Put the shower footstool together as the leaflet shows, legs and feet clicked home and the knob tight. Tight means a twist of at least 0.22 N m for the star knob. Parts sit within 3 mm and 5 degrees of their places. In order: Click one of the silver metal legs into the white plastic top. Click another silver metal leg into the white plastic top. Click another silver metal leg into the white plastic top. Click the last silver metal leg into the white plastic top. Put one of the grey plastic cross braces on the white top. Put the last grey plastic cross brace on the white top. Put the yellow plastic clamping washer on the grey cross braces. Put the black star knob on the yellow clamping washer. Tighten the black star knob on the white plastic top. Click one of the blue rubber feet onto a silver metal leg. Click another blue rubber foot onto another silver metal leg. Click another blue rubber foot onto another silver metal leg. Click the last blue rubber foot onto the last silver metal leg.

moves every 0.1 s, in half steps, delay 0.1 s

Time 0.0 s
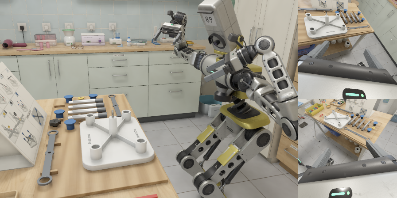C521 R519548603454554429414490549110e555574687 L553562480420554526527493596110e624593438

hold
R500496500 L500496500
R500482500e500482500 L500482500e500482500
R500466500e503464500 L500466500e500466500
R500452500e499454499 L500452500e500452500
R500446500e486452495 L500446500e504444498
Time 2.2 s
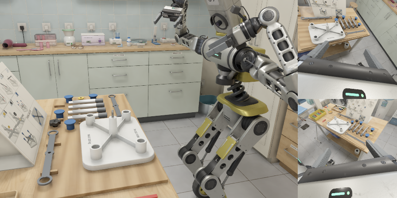C521 R519526603454554429414490549110e555552687 L553540481421556527529495596110e624570438

L497510521490516493500e498482496
L497512524487520494500e496480496
L499516526485524492500e500474497
L501520525484524491500e506466500
L503522527484526488500e510462498
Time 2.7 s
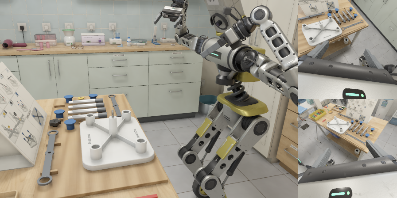C521 R519526603454554429414490549110e555552687 L552544487431564533545503589110e624564437

L506524527484528488500e510462498
L506526524487528488500e517464502
L508526521489526488500
L511528515492526488500e522460506
L512526511494524489500e527462508
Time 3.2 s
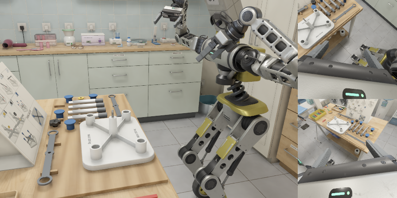C521 R519526603454554429414490549110e555552688 L554550494447575539566507575110e628554438

L513524506498522490500e532466512
L516522503500520492500e535466515
L515522498504516493500e539470519
L515518495507512495500e542474522
L515516492511510499500e548482524
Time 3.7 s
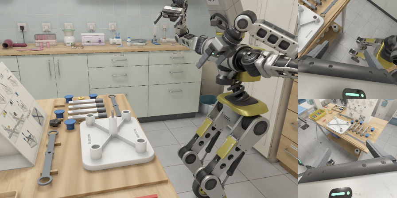C521 R519526603454554429414490549110e555552687 L557557494462579547579502561110e637545442

L514512488514508502500
L513508485516504503500
L512506484517502508500
L509504484518500510500
L509502481519496512500
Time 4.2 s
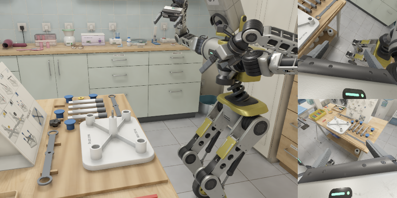C521 R519526603454554429414490549110e555552687 L561559491461570560582497557110e650542449

L507500480518494513500e538512526
L507498480516494515500e535518524
L506498481516494515500
L505498483516492515500
L503498484514492515500
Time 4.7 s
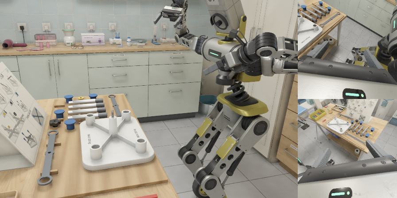C521 R519526603454554429414490549110e555552687 L563559486449553568579498561110e660545456

L503498484511494512500
L504498487509494511500
L502500489507496507500
L503500494504498504500
L500500497503498503500
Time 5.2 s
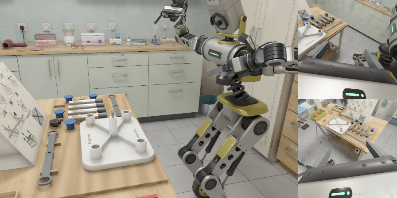C521 R519526603454554429414490549110e555552687 L564559482441542569576500565110e665547461

hold
L500500500
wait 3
R496506499500502497500
R487518499502506491500
R476534500505514483500
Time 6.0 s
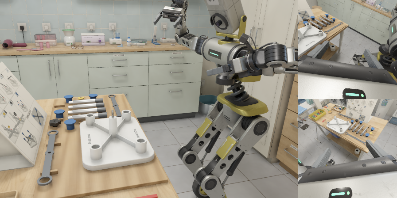C521 R519527603454554430414491550110e555552687 L564559482440541569576500565110e666548461

R465550501507520474500
R458566502510526468500
R456580504515532465500e475494489
R458588508518538465500e475490489 Le497506500
R462590512519540466500e475492489
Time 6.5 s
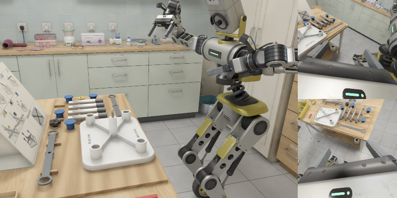C521 R509544604457572446427507568110e550551685 L564558482440541569576500565110e666547461

R466590517521542471500e477492487
R471586520521540473500e475490486
R478574521522538479500e477490487
R484564521520534483500e477492487
R490550520518528489500e484494491
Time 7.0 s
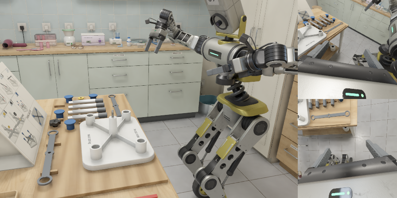C521 R501566608462590477459506591110e543549682 L564559482440541569576500565110e665548461

R494536516514520494500e491492495
R496518510507512498500e494496495
R499506504e499500499
R500502500
hold
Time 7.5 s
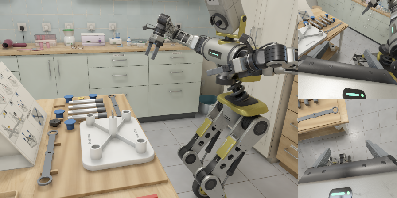C521 R499572611464593489472500596110e541548681 L564558482440541569576500565110e665548461

hold
R500500500
B500500505
B500500515
B500500526
L501500499 B500500536
R499500499 B500500545
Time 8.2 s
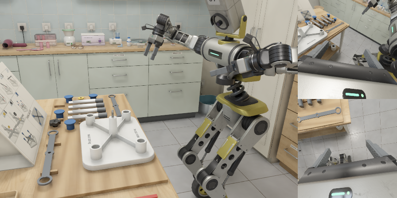C521 R498572607464593488467500595110e537548678 L567559481438541567573500568110e670548463

B500500554
R500500497 B500500562
B500500568
L503500500 B500500573
R500500500500498500500 B500500578
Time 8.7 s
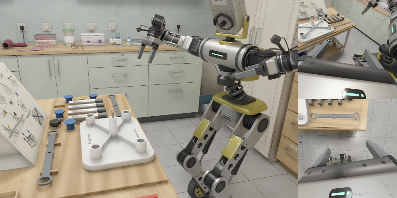C521 R492572583468593481449500586110e515548661 L586558474425541552557500582110e690548479

B500500581
B500500582
B500500581
B500500579
B500500576
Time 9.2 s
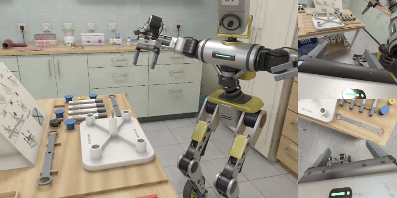C521 R492573549475593472425500566110e491548630 L614558472413541528531500595110e712548508

B500500572
B500500566
B500500559
B500500551
L499500499 B500500542
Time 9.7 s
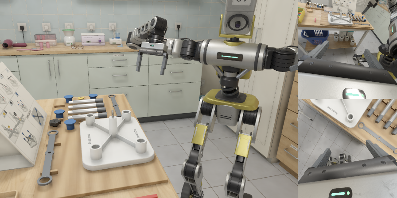C521 R501573520483593466411500545110e479548599 L638558478409541505505500600110e724548537

R499500501 B500500532
L497500500 B500500522
R500500503500502500500 B500500511
R500500503 B504500503
B515500500
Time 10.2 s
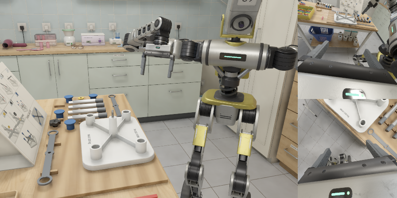C521 R506573510487593465407500536110e476548585 L647558482409541495495500600110e726548549

B529500500
B543500501
L498502496 B554500501
B560500501
B561500501
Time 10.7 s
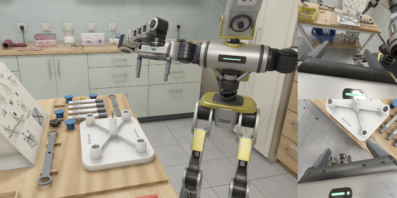C521 R500572494486593465407500536110e470548569 L641558466409541495494500600110e720548533

B559500501
B553500500
B543500500
B530500500
B515500501
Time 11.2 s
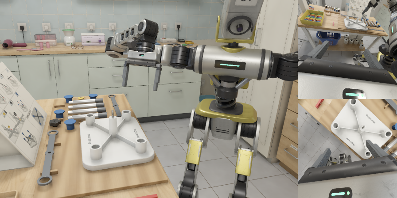C521 R489573466487593465407500536110e460548541 L631559438409541495494500600110e710548506

B505500497
B503500486
B508500472
L497500497 B515500459
R497500500 B520499448
